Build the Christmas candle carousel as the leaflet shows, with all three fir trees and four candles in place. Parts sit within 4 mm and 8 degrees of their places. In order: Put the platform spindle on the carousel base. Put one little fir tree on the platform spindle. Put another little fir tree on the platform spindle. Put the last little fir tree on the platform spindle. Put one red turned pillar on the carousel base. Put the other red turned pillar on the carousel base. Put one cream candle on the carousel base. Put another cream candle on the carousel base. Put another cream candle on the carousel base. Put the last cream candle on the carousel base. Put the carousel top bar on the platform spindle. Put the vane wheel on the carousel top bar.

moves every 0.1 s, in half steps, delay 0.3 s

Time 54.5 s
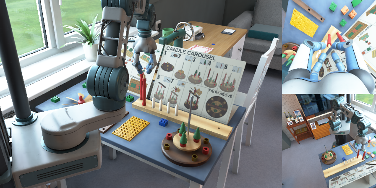C530 R505636546501600500569500572032t500474657i525500657m500525657r474500657e483546481

R500500500
hold
hold
R499520498
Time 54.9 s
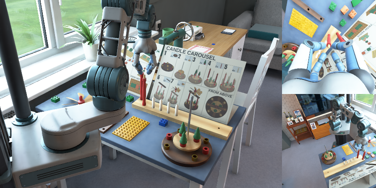C530 R505636546501600500569500572032t500474657i525500657m500525657r474500657e483546482

R501542497501498502500
R502560499e515516514
R503568501e515520520
R500570500e512520524
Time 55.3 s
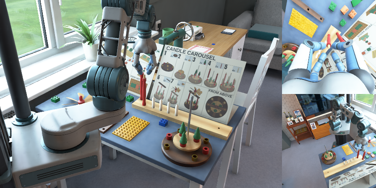C530 R505638545501600500569500572032t500474657i525500657m500525657r474500657e483546482

R498564501t500504500i496500500m500495500r505500500
R500548500
R499534498t500504500i496500500m500495500r505500500
R499518498t500504500i496500500m500495500r505500500
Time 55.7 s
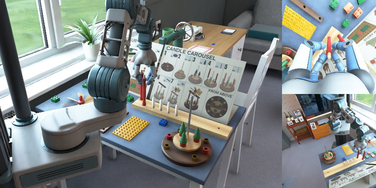C530 R505652546500600500569500573032t500474657i525500657m500525657r474500657e486550486

R500508500t500504500i496500500m500495500r505500500
Rt500504500i496500500m500495500r505500500
Rt500504500i495500500m500495500r505500500
Rt500500501i495500500m500499500r505500500
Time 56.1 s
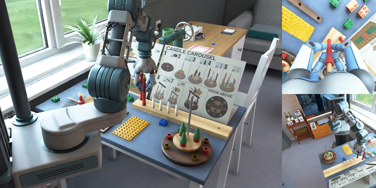C530 R505660545500600500569500573021t500479657i521500657m500520658r480500657e487553489

Rt500505497i492500496m500491495r508500495
Rt500515491i477500486m500476485r524500485
Rt500524484i465500474m500463473r536500473
Rt500526483i462500471m500461470r538500470
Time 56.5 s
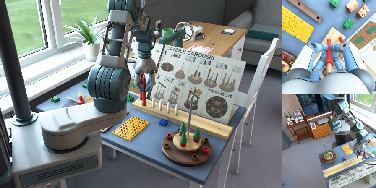C530 R505660546500600500569500573015t500482658i518500658m500516658r484500658e487553490

Rt500525484i463500471
R500496500t500524484
R500476500
R500454500m500462471
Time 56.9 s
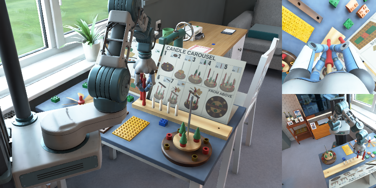C530 R505660546500600500569500573011t500484656i516500657m500514657r486500657e487553490

R499432498
R500418500
R500416500
R501424497
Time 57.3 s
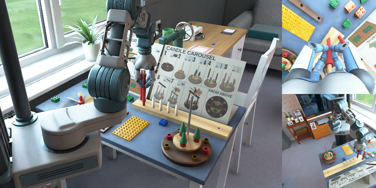C530 R505653545500600501569500573011t500484656i516500657m500514657r486500657e487551487

R508442487498498501500
R521458472500494500500
R539468450500486500500
R551472429498480501500
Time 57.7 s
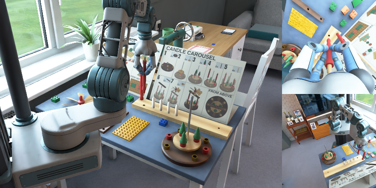C530 R505636545500600501568500573011t500484656i516500657m500514657r486500657e484547481

R560478418498478501500
R562484417500478500500
R564486417499476498500
R566488418497474499500
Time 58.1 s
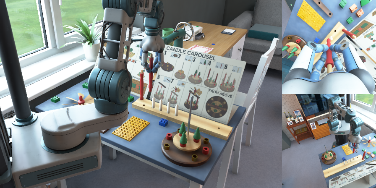C530 R514629533500600501560500580011t500484656i516500657m500514657r486500657e486544471

R567490420498472501500
R569492421500472500500
R569494421500472500500
R569494421499472498500
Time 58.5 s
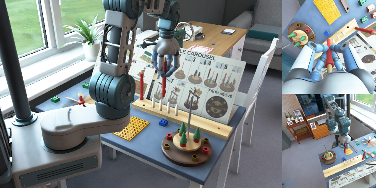C530 R528627515500600500543500590011t500484656i516500657m500514657r486500657e489542459

R570496423497470499500
R572498422498470501500
R569502421500470500500t500523485m500462470
R566504418499470498500
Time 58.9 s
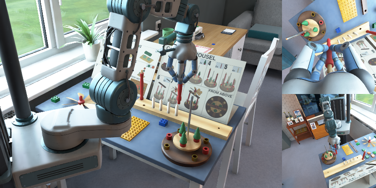C530 R543625498500600501523499597011t500484656i516500657m500514657r486500657e493542450

R559510414499470498500
R550520415499472498500
R536532417499478498500
R517544423500484500500
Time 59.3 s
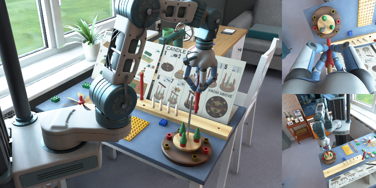C530 R558626481500600500500500600011t500484656i516500657m500514657r486500657e498543443

R505564437500488500500
R502578453499492498500
R500570473499496498500
R498550488500498500500e517512495
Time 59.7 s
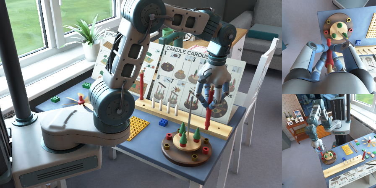C530 R564634463500600500485500599011t500484656i516500657m500514657r486500657e502545436

R499530496e513508496
R502516499
R501506502
hold
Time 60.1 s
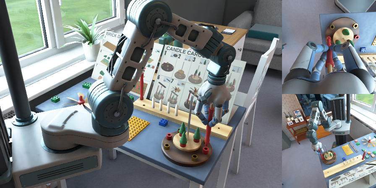C530 R564648458500600500482500598011t500484656i516500657m500514657r486500657e506547434

R500500500
hold
hold
hold
R500502500
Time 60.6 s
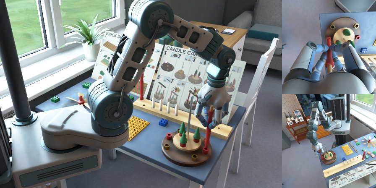C530 R564649458500600500482500598011t500484656i516500657m500514657r486500657e507547434

R500504500503500501500
R500508500
R500510500
R500510500
R500510500t500523486i463500470
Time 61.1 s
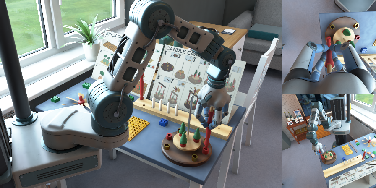C530 R564650458499600501482499598011t500484656i516500657m500514657r486500657e508548433

R500510500
R500510500
R500510500
R500510500
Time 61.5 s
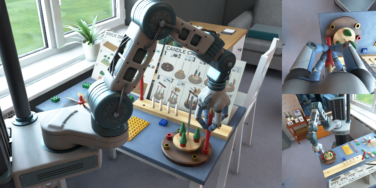C530 R564652458499600501482498598011t500484656i515500656m500514657r486500657e509548434

R500508500
R500508500
R500508500
R500506500
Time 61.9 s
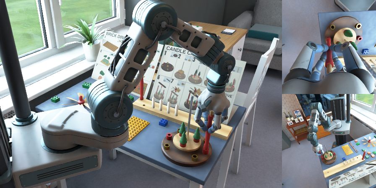C530 R564654458499600501482498598011t500484656i515500656m500514657r486500657e510549434

Rt500512494i479500487m500479487r521500487
Rt500501500i500500501m500500501r501500500
Rt500498500i502500500m500502500r498500500
Rt500496500i504500500m500504500r496500500
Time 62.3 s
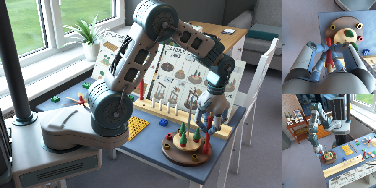C530 R564656458499600501482498598011t500484656i516500656m500514657r486500657e510549434

R500502500t500497499
hold
Rt500499500i502500500m500503500r497500500
Rt500499501m500503500r497500500
Rt500498501i502500500m500503500r497500500
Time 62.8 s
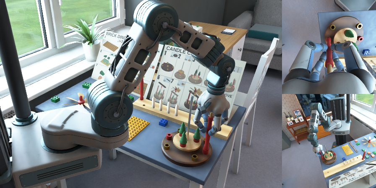C530 R564656458499600501482499598019t500480656i520500657m500518657r482500657e510549434

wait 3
R500468500t500497500i503500500m500504500r496500500
R500434500
R497410499m500503500
R498408501
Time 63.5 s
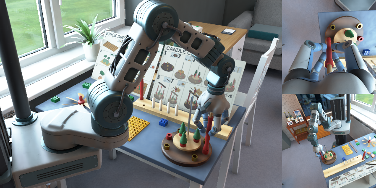C530 R564655458499600501482499598025t500478657i522500657m500522657r478500657e511549434

R501420510
R500438525
R497450556
R492458580
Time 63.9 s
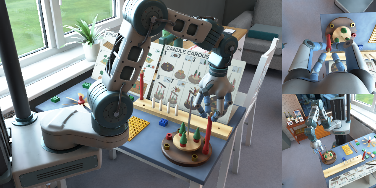C530 R564637459500600502482498598031t500475657i525500657m500525657r474500657e503545432

R480472595
R464484598
R453490597
R444496594
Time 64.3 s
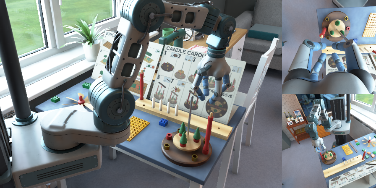C530 R563626472500600501482499598031t500475657i525500657m500525657r474500657e501544436

R441502590500500500500
R438502589
R436504588
R433506586
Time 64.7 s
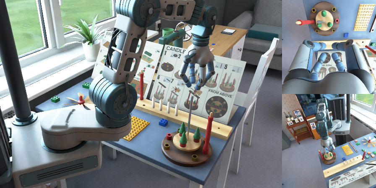C530 R552625492500600501482499598031t500475657i525500657m500525657r474500657e499544446

R433506585
R433506585
R433508586
R435508586e489512552
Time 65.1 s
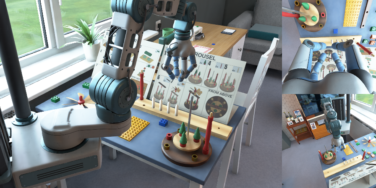C530 R538626511500600501482499598031t500475657i525500657m500525657r474500657e495544455

R435508586500500500500e488514554
R434508584
R433510586
R435512586
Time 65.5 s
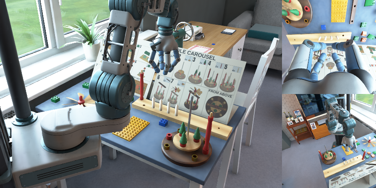C530 R524627530500600501482499598031t500475657i525500657m500525657r474500657e492545466

R438516583500498500500
R441520578
R458526558
R475528533
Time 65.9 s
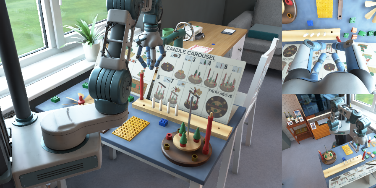C530 R510630548500600500482500598031t500475657i525500657m500525657r474500657e488548480

R490520514
hold
R500502500
hold
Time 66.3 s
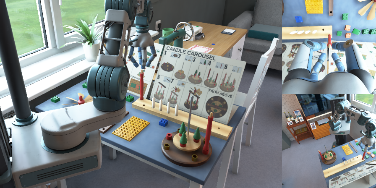C530 R502635559500600500481500598031t500475657i525500657m500526657r474500657e484552491

hold
hold
R502518499
R504540499
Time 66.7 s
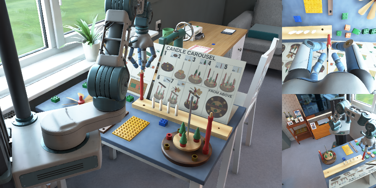C530 R502636559500600500481500598031t500475657i525500657m500526657r474500657e484552492

R502560499
R500570500
R500570500
R502564499t500504500i496500500m500495500r504500500
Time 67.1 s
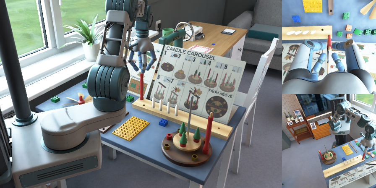C530 R502642559500600500481500598031t500475657i525500657m500526657r474500657e485553493

R502550499
R500534500r504500500
R499518498t500504500i496500500m500495500r504500500
R499508498i496500500m500495500r504500500
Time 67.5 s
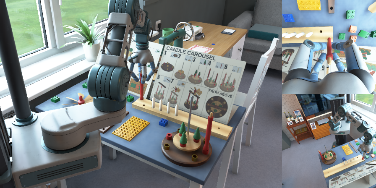C530 R502656559500600500481500598028t500477657i523500657m500524657r476500657e486557497

Rt500504500i496500500m500495500r504500500
Rt500504500i496500500m500495500r504500500
Ri496500500m500495500r504500500
Rt500499500i501500500m500500499r504500500
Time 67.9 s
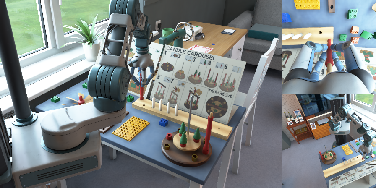C530 R502660559500600500481500598017t500481657i519500657m500518657r480500657e486559498

Rt500504498i493500497m500492496r506500497
Rt500515492i477500487m500476486r521500487
Rt500521488i470500480m500469480r528500481
R500500500t500519489i471500481
R500496500i472500482m500471481r526500483
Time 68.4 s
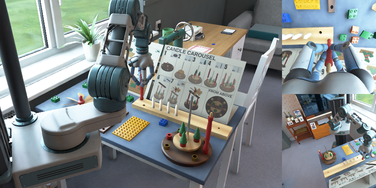C530 R502660559500600500481500598015t500482657i518500658m500516658r484500658e486559498

R500478500
R501458497
R505454484
R511458467
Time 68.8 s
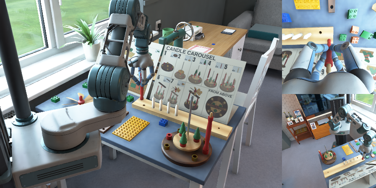C530 R502660559500600500481500598011t500484656i516500657m500515657r485500656e486559498

R518466440
R524470417
R530476404
R532480402t500521488i469500479m500468478r530500480
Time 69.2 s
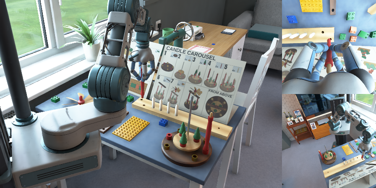C530 R503651556500600501481499598011t500484656i516500657m500515657r485500656e486555493

R534484401497502499500t500523486i465500475m500464474r533500476
R536488402t500525483i462500471m500461470r536500472
R537492404498500501500
R537496404t500525484
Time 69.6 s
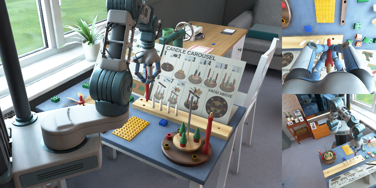C530 R509646537500600501481499598011t500484656i516500657m500515657r485500656e488547475

R536496402
R538496402e505492425
R538498402
R538500402
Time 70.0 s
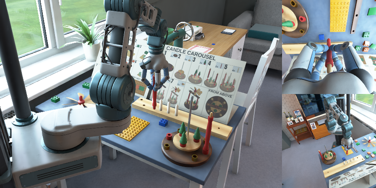C530 R517644516501600500482500598010t500485656i515500657m500514657r485500656e489543459

R535506407
R533512414
R524520438
R514522464
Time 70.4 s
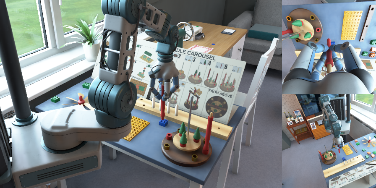C530 R525643494500600500482500598010t500485656i515500657m500514657r485500656e489541444

R506518486
R503512495
hold
R500504500
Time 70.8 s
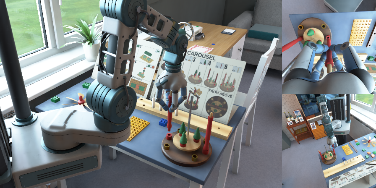C530 R530647481500600500482500598010t500485656i515500657m500514657r485500656e490541437

hold
R500500500
hold
hold
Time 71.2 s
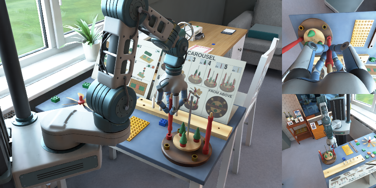C530 R531649480500600500482500598010t500485656i515500657m500514657r485500656e490541438

hold
R500504500503500501500
R500506500
R500508500
R498510501
R498510501
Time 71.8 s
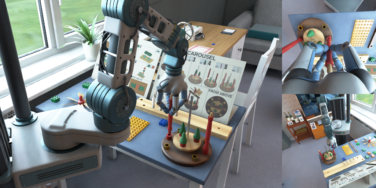C530 R531650480500600501482499598010t500485656i515500657m500514657r485500656e491542438

R500510500
R500510500
R500510500
R500510500
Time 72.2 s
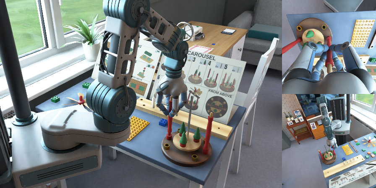C530 R531652480500600501482499598010t500485656i515500657m500514657r485500656e491542438

R500510500
R500510500i462499470m501461470
R500508500m501461470
R500506500t500524485m501461470
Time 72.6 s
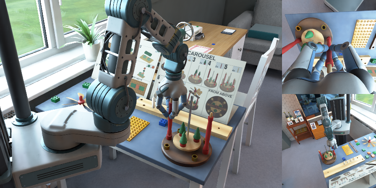C530 R531654480500600501482499598010t500485656i515500657m500514657r485500656e492542439

R500504500t500519489i470500479m501469479r528499481
Rt500507497i489500495m500489495r510500495
Rt500499500i501500500m500501500r499500500
Rt500497500i503500500m500503500r497500500
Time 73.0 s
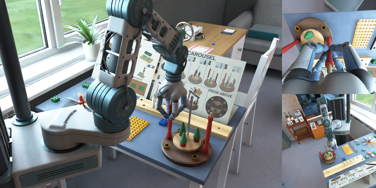C530 R531656480500600501482499598011t500485656i515500657m500514657r485500656e493543440

Rt500496499i504500499m500504499r496500499
hold
Rt500499500
Rt500499501i502500501m500503501r498500501
Rt500499501i502500501m500503501r498500501
